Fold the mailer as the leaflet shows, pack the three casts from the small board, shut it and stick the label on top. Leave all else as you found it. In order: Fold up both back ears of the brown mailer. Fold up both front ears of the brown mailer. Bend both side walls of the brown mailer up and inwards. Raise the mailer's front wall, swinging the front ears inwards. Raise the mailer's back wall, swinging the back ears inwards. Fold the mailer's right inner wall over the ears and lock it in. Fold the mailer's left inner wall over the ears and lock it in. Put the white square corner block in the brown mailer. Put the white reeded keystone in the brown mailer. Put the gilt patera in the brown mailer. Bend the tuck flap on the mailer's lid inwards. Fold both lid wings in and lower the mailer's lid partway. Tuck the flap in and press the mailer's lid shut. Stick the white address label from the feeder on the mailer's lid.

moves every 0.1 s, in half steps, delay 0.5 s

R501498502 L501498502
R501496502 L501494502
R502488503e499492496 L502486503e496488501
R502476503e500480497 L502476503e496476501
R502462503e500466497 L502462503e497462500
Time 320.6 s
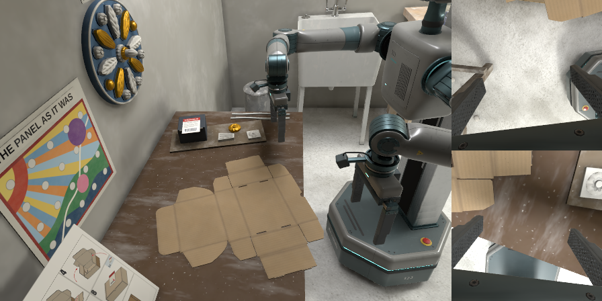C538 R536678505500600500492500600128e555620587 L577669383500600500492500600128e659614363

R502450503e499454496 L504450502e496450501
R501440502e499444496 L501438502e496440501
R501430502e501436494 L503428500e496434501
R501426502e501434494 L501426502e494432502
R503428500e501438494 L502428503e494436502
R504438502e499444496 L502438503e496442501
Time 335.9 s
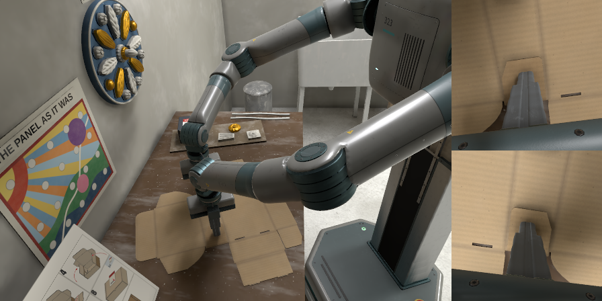C538 R467702441503600492403501477000e505607517 L475702407498600508597500523000e536597353

R554448538506500501500 L565450488494500499500
R581480565510500500500 L603480476490500497500e517466451
R601504590514500502500 L631504463488500497500e526476440
R609518601514500502500 L642518455487500495500e529484440
R608526607511500502500 L643528449489500495500e535498436
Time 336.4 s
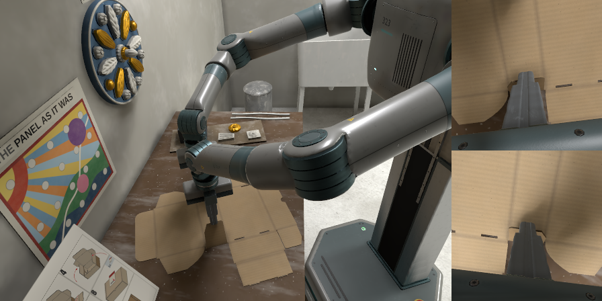C538 R467687441501600493403500477000e502598520 L475687408498600507597501523000e535587349

R602534609510500500500 L640534444492500496500e536506440
R599538608 L639540440492500496500
R599542608507500500500 L639542440
R598542610507500500500 L637542441493500497500
R596544606507500500500 L631544443493500497500
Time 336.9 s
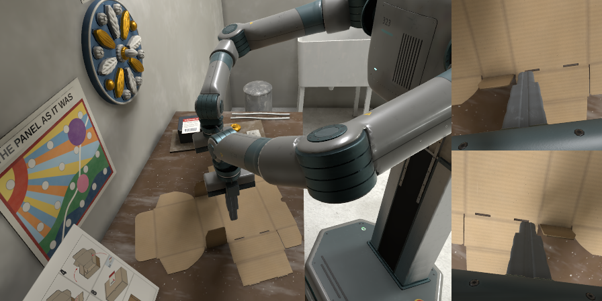C538 R482682453500600499403499477000e504595534 L493682403499600501597501523000e539579339

R576556589e543520563 L606558452
R552568566504500499500 L575570461
R525564539 L541564475e514538492
R511548519 L520548486499500498500e506528501
R503530505 L507530495e497516510
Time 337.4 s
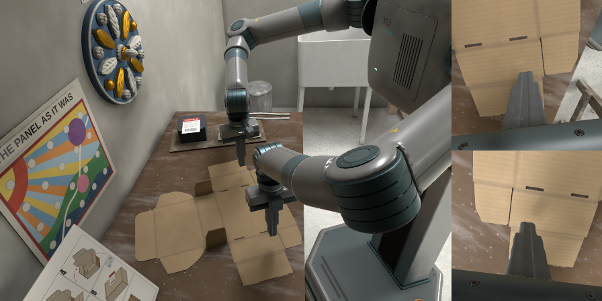C538 R501690475498600504403499477000e512598553 L520690392500600496597501523000e548581325

R504520502 L504522499
R503512500
hold
hold
hold
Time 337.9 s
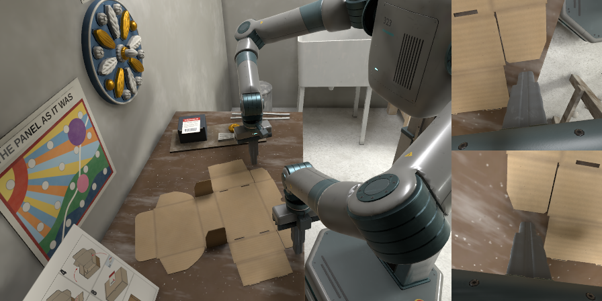C538 R511701487498600507403500477000e519602561 L535702385501600494597500523000e553589320

hold
R506500484 L497500517
R510498469 L493498532
R511498460 L491498539
R508496467501502502500 L493496532497500500500
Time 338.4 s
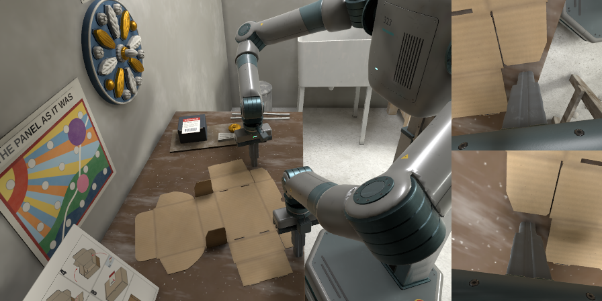C538 R511704488499600507403500477000e519603561 L535704385501600494597500523000e553590321

R506490481510502503500 L497490520490500497500
R506480481518500504500 L497480520483500497500
R507472478526498506500 L496472522474502494500
R507466475535498507500 L495466523465500493500
R507464473537500508500 L496464525463500492500
R507464473536500509500 L495464528465500493500
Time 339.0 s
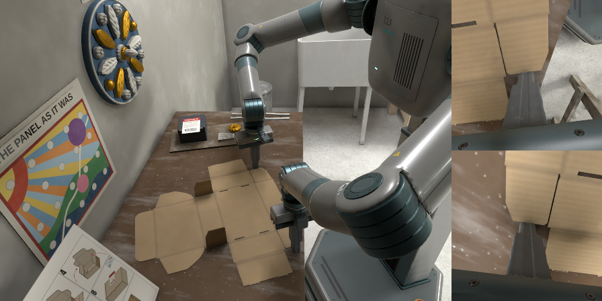C538 R512704484498600508403500477000e517605557 L534704388502600492597500523000e550591324

R507472478 L498472521
R503484488498498501500 L500486510501502502500
R501508502472500495500 L503508498527502507500
R499528513453500489500 L505528487547500511500e561500383
R499540516445500488500 L506540484555500512500
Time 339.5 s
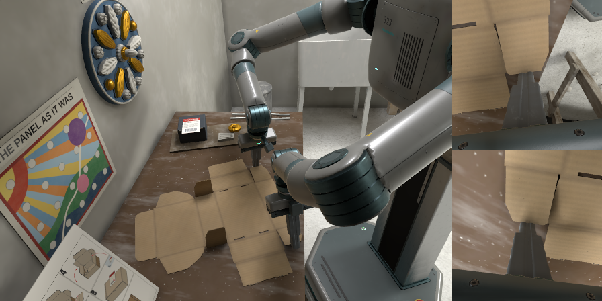C538 R512700484494596527403500478000e511606543 L534700389507596473597500523000e540589339

R500540510447500488500e558492626 L505540489554500513500
R500526497458500493500e543494585 L502526503541500510500
R504510485469500495500 L499510516529500506500
R503490480480500497500 L497490520519500506500
R505474479483500497500 L495474521515500504500
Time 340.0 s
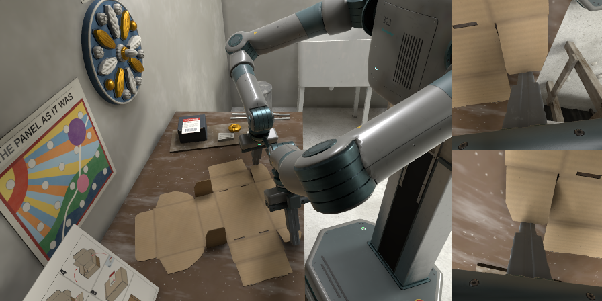C538 R512698483493595531403500478000e510605542 L534698389507595469597500523000e540588339

R506462474 L494462526
R508454467 L493454532
R511454457 L493454542
R513458449 L490458551
R516468437 L486466564
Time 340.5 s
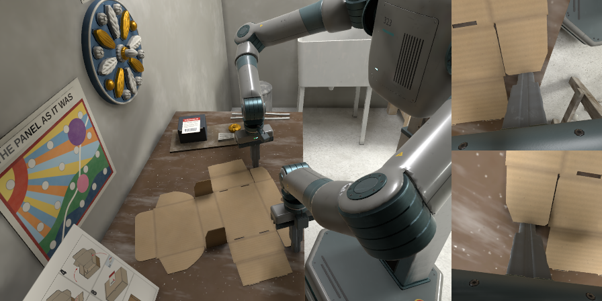C538 R512703484499600505402500478000e518604559 L534703389501600495597500523000e552590323

R517476434 L486476566506500501500
R517484431493500497500 L487484568507500503500
R519490430492500499500 L487490571510500503500
R519500427489500498500 L488502573512500503500e478516538
R521510426489500498500 L486510574512500503500
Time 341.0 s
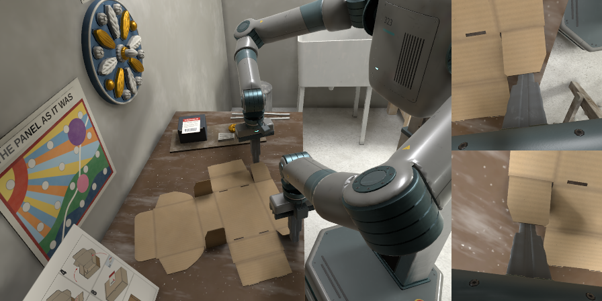C538 R513695480499600502403500478000e517601559 L533695393500600498597500523000e551586322

R517522431489500498500 L487524568511500502500
R516534440492500499500e492530454 L487534561508500501500
R512542452494500499500 L492542547506500501500
R510544466 L494542533
R507538478497500500500 L498538521
